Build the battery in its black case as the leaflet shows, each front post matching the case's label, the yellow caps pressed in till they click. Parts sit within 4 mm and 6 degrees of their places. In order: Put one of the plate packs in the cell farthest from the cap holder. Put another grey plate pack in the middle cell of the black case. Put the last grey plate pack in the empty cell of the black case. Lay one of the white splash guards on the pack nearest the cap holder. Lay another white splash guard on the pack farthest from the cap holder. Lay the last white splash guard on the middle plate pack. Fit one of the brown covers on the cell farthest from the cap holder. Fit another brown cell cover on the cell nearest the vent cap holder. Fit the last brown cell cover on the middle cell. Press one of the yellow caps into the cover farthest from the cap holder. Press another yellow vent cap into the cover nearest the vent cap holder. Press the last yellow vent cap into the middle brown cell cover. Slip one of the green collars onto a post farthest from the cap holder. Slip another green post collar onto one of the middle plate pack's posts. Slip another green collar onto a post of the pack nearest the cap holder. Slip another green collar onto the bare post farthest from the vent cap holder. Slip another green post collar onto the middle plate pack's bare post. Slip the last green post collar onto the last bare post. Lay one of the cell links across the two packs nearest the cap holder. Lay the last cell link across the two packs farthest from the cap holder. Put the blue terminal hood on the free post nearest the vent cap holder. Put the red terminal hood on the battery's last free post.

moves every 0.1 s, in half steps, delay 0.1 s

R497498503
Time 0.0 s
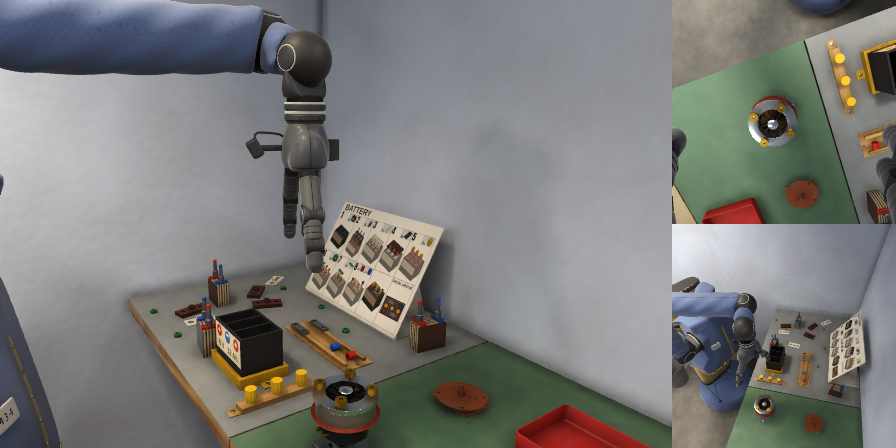C513 R488550437501600500480500598152t500408677i515590678m485590678e389483382

R497496503
R497490503e506494500
R496482501e504486499
R496472501e506476497
R497466500e506470497
R499460501e507462499
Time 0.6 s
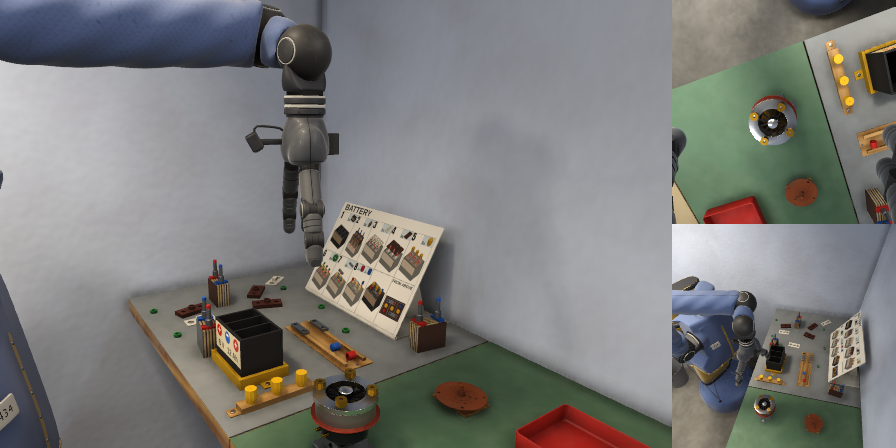C513 R488547437501600500480500598152t500408677i515590678m485590678e389480382

R497454503e504458501
R497446503e503456509
R497442503e500456514
R497448503e501458507
R497454503e504458504
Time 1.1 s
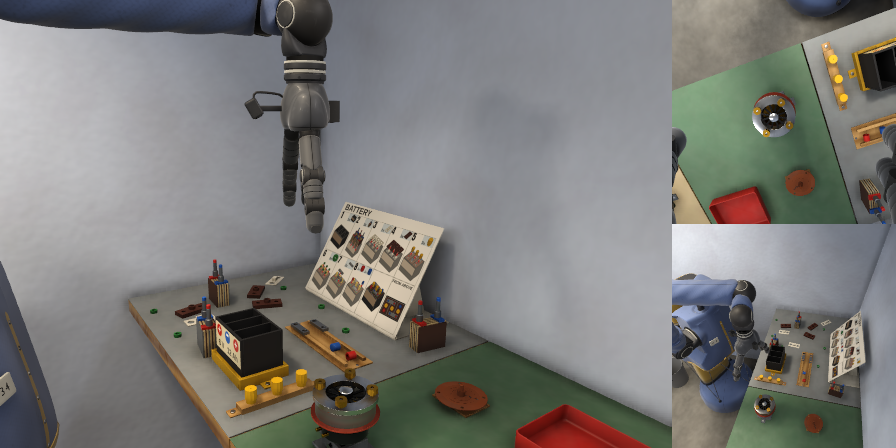C513 R488533437501600500480500598152t500408677i515590678m485590678e388466384

R497456500e506458500
R497454500e506458500
R497456503e506458497
R497456503e504458499
R497454503e506458500
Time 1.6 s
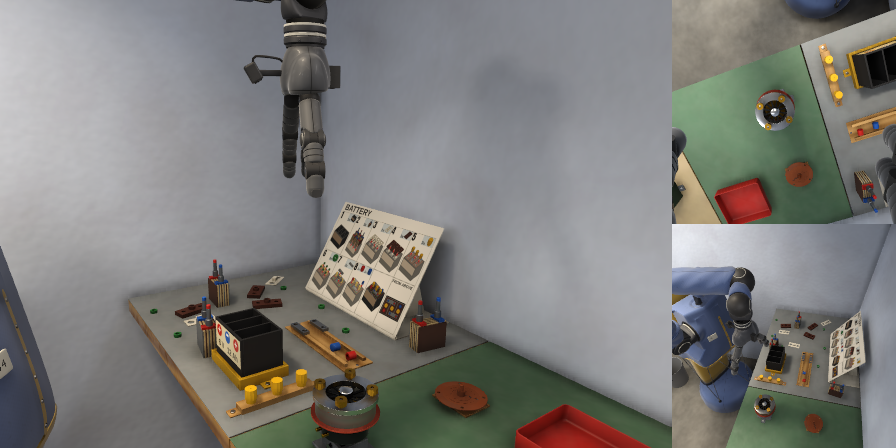C513 R488523437501600500480500598152t500408677i515590678m485590678e389457384

R497454503e504458499
R497452503e506458500
R496454501e504458499
R496456501e506458497
R496454501e506458500
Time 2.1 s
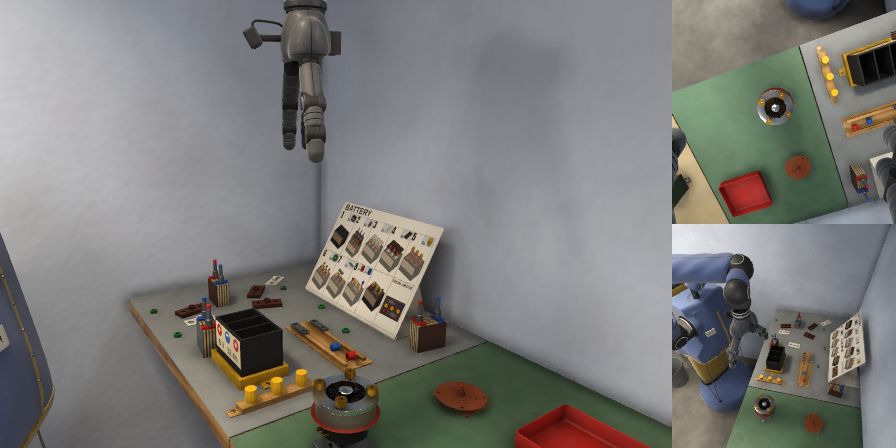C513 R488512437501600500480500598152t500408677i515590678m485590678e388446384

R497454503e506458500
R497452503e507458502
R497454503e506458500
R497452503e506458500
R496456501e506458497
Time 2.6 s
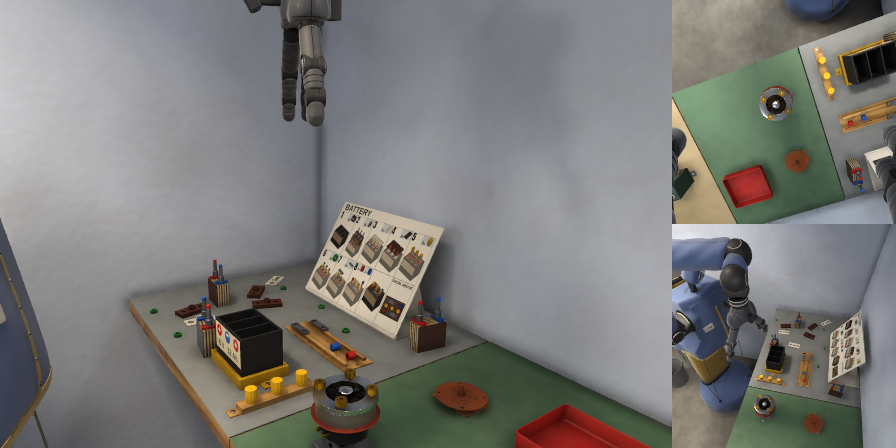C513 R488500437501600500480500598152t500408677i515590678m485590678e389434384

R496454501e504458499
R497454503e506460500
R497452503e506458503
R497454503e506458500
R496456501e504458499
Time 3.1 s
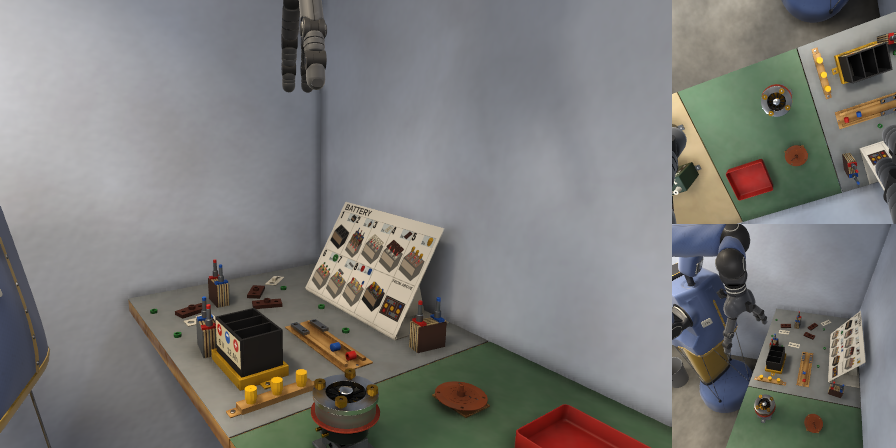C513 R488489437501600500480500598152t500408677i515590678m485590678e389423384

R496454501e506458500
R497454503e506458500
R497452503e506458500
R497454503e506458500
R497456503e504458499
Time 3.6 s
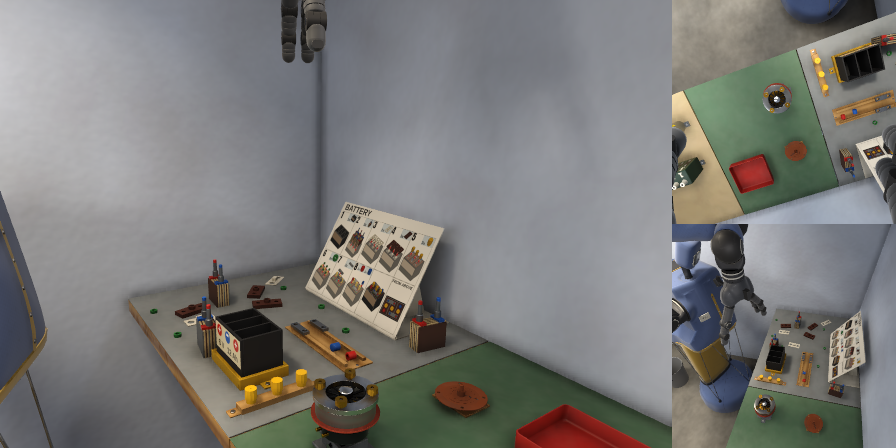C513 R488478437501600500480500598152t500408677i515590678m485590678e388411384

R496456501e506458497
R496460501e509460492
R496466501e513464485
R497476503e511474489
R497482503e507486496
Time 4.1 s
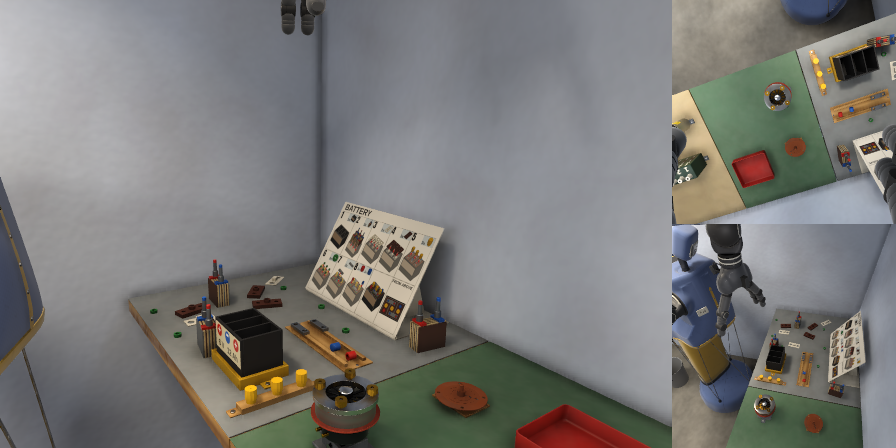C513 R488468437501600500480500598152t500408677i515590678m485590678e389401382

hold
hold
hold
hold
hold
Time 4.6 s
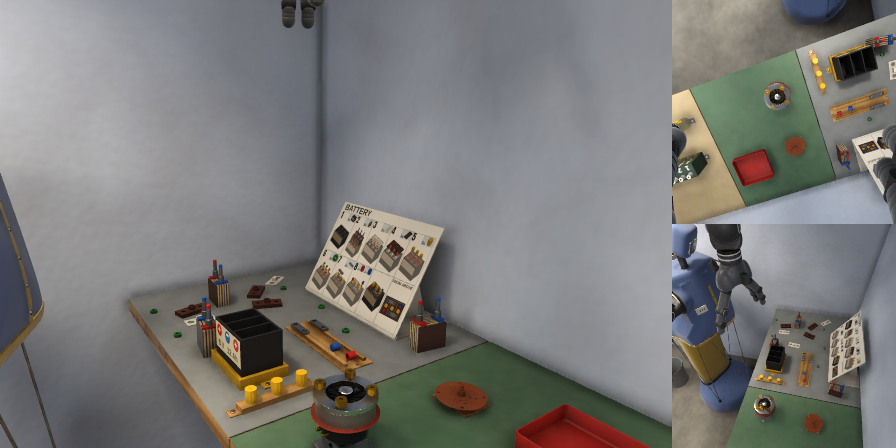C513 R488466437501600500480500598152t500408677i515590678m485590678e389399382

B499499506
B496497516
B494495529
B491493542
B489491553
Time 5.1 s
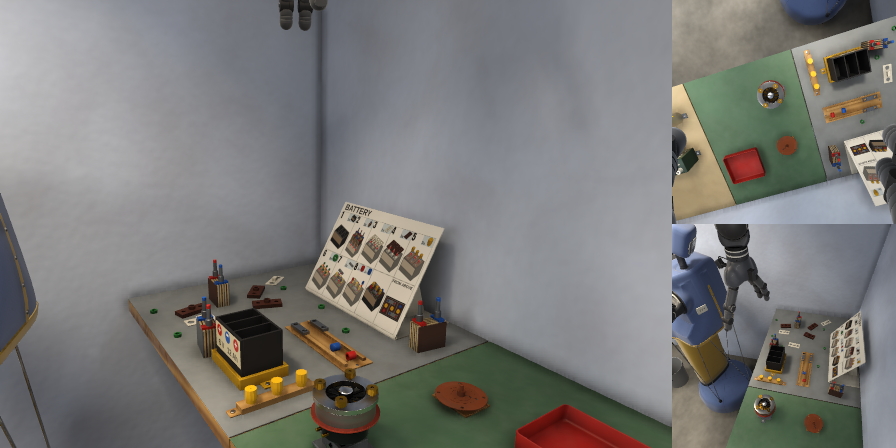C513 R487466448501600500473500596152t500408677i515590678m485590678e393399385

B487489562
B485487570
B484486576
B484486579
B484486580
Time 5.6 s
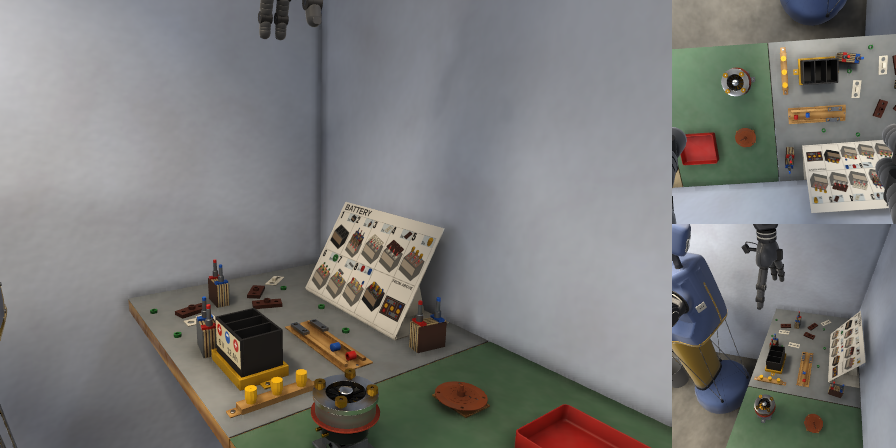C513 R478466479501600500452500588152t500408677i515590678m485590678e399399396

B483486580
B484486576
B485487570
B487489562
B489491553
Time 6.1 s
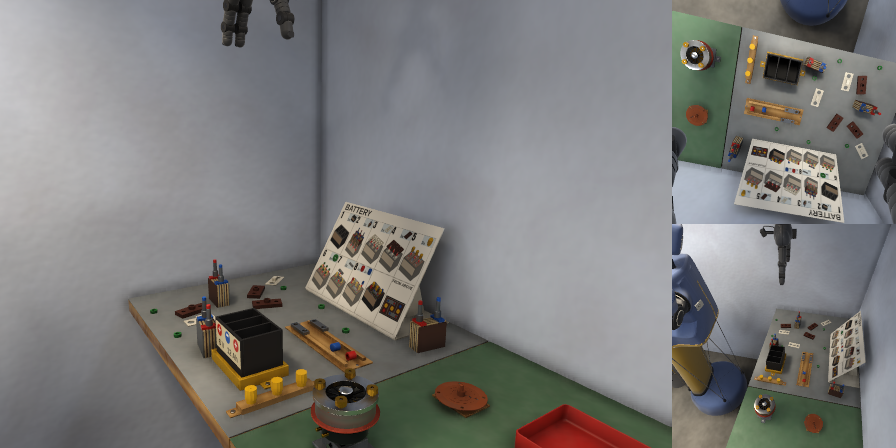C513 R459466513501600500430500572152t500408677i515590678m485590678e405398412

B491492543
B493494531
B496497517
hold
hold
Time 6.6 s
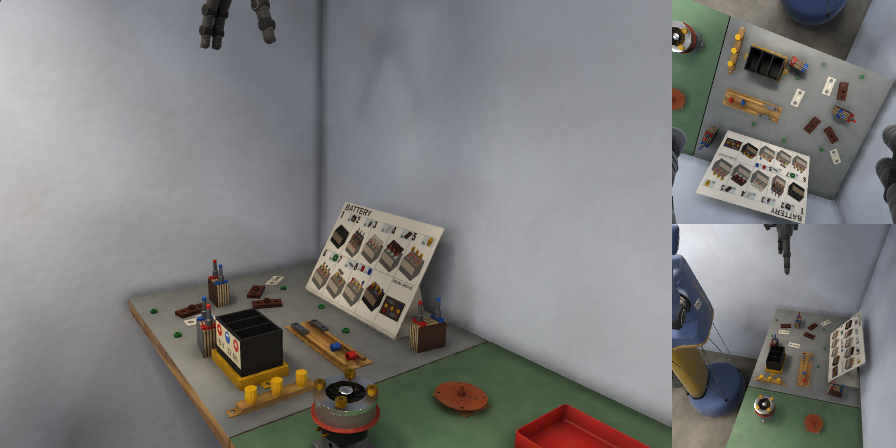C513 R448466526501600501422500563152t500408677i515590678m485590678e407398421

hold
R497494500t500507500i500493500m500493500
R500494500501498499500t500512500i500488500m500488500
R513504499500494500500t500511500i500489500m500489500
R528524498500490500500t500509499i500490499m500490499
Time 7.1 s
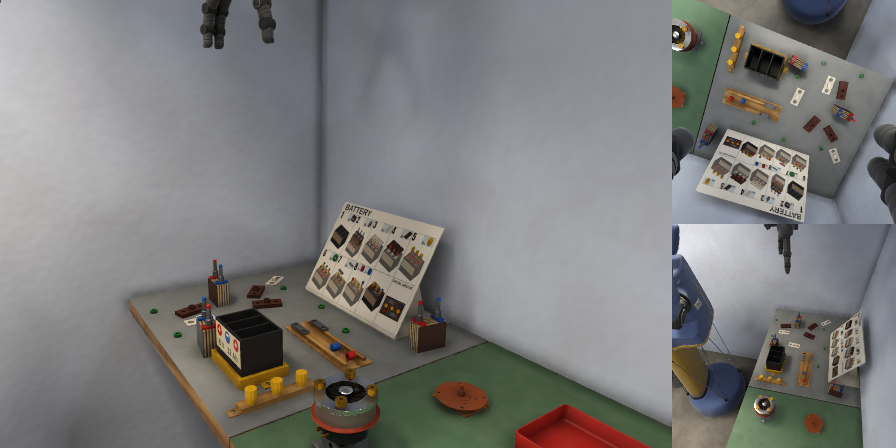C513 R448465526501600501422500562141t500417677i515581679m485581679e407398420

R550554499500486500500t500507499i500489499m500489499
R565578501500480500500t500506500i500489500m500489500
R572592500500478500500t500506500i500488500m500488500
R572594500499478499500t500507500i500488500m500488500
R571596498500478497500t500508500i500495500m500495500
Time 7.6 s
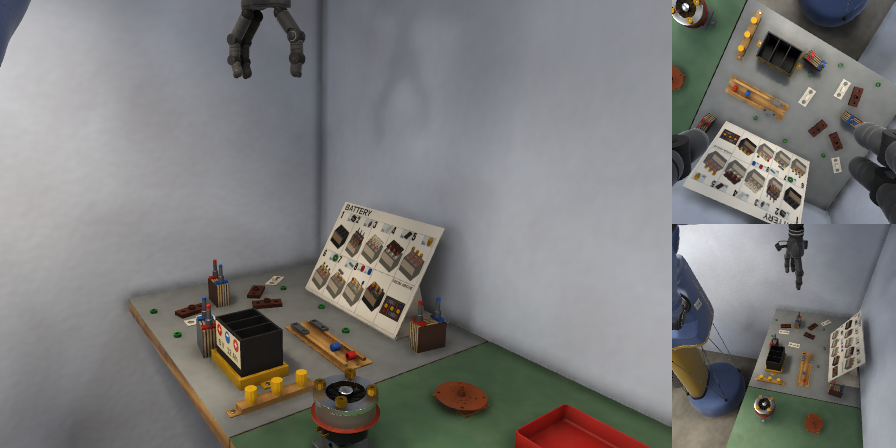C513 R464483526500600500413500549114t500428677i515564678m485564678e422405419

R569594499501478499500t500508500i500495500m500495500
R571594498501478499500t500508500m500497500
R574596498501478499500t500500501i500497500e579554504
R572596500501476499500t500512501i500487500m500487500e582558507
R572596500501476499500t500503500i500499500m500499500e579562510
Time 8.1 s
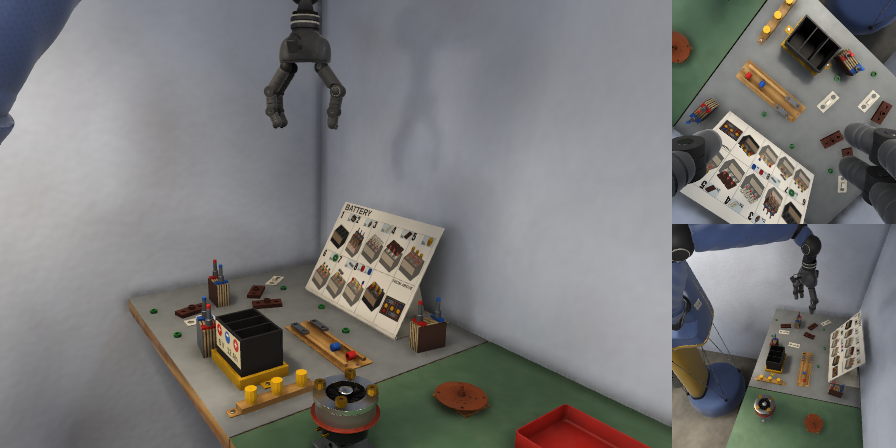C513 R484509526500600500405500531098t500437677i515557678m485557678e441416419

R571594501501478499500t500502499i500501500m500501500e573562512
R571596501501478499500t500499499e575568514
R572596500501478499500i500503500m500503500e582580512
R572596500501478499500e583588511
R574596498501478499500e575586514
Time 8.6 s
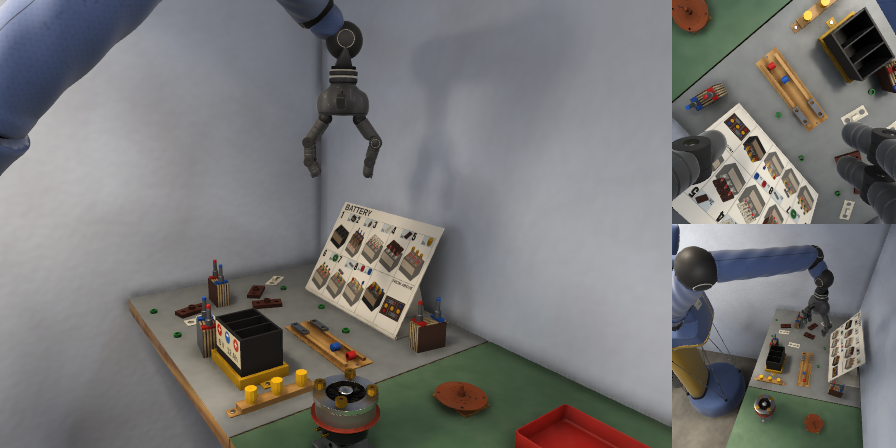C513 R504535526500600500401500510092t500442677i515556678m485556678e460432422

R572594500500478497500e561578519
R571594498500478497500e559582521
R569594499501478499500e555582522
R572596500501478499500e556590521
R574596501501476499500e546584527
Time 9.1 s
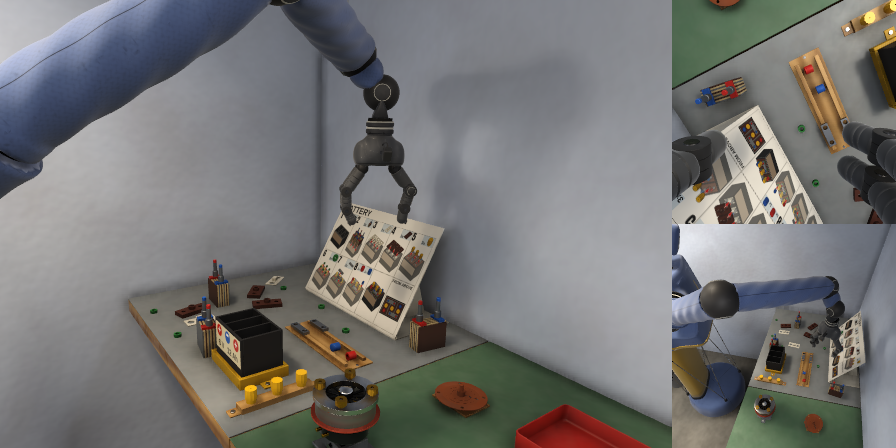C513 R524561526500600500401500490093t500442677i515557678m485557678e476453426

R574594501501476499500e543588530
R572594500501478499500e538584533
R572596500500478497500e535588536
R571592501500478497500e531590540
R566586499501480499500e528592537
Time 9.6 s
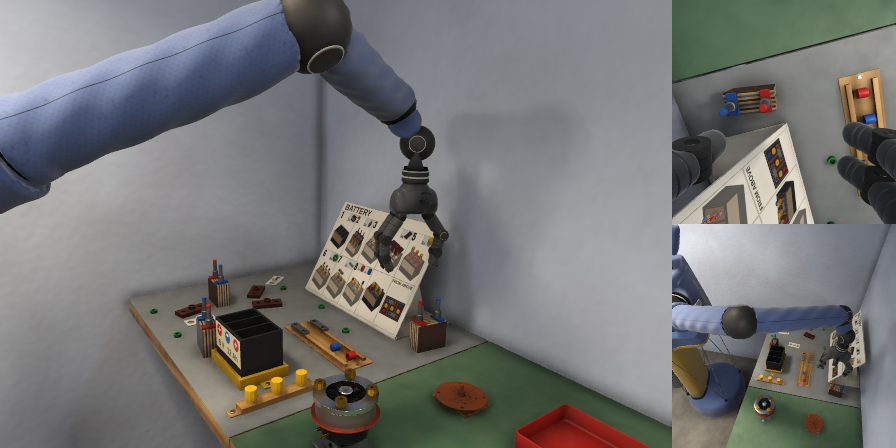C513 R544587527499600500405499469093t500442677i515557678m485557678e487473433

R558574499501482499500e522586534
R540552501501486499500
R524530502500492497500
R508508503
hold
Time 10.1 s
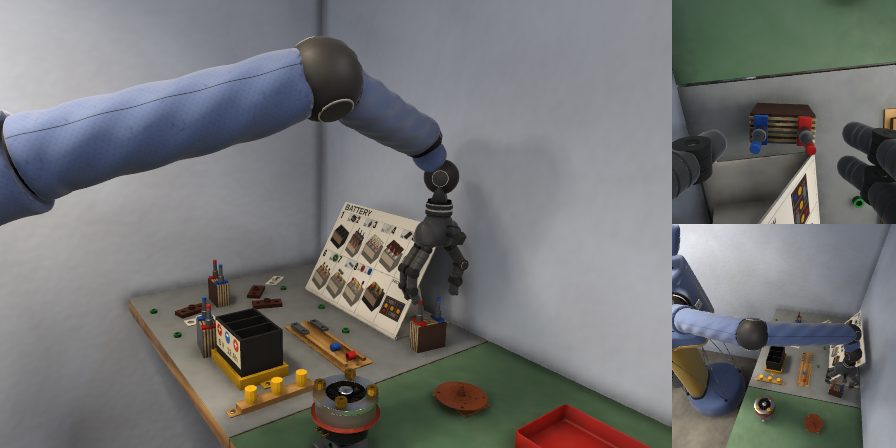C513 R557603527499600499409499458093t500442677i515557678m485557678e491490440

R496496499501500499500
hold
R497498500
R497504506
R497514508
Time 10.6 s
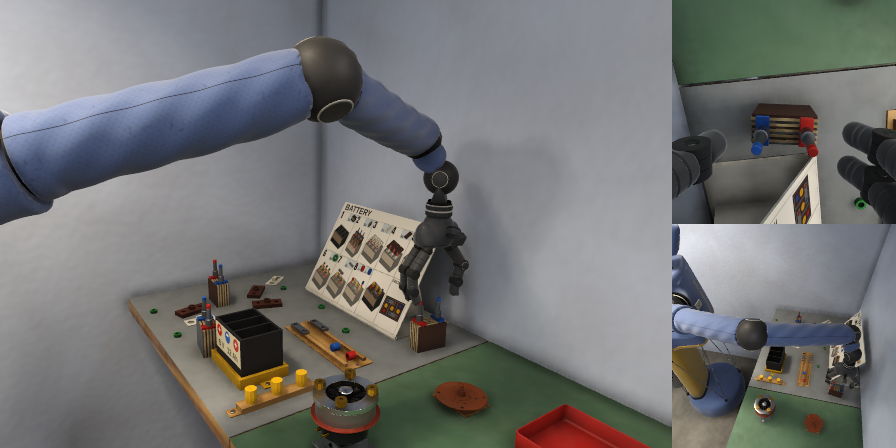C513 R557603527500600500409500458093t500442677i515557678m485557678e491490440

R497528514500498500500e504540524
R497540517e507554527
R498550513e507556524
R498552507
R496550501
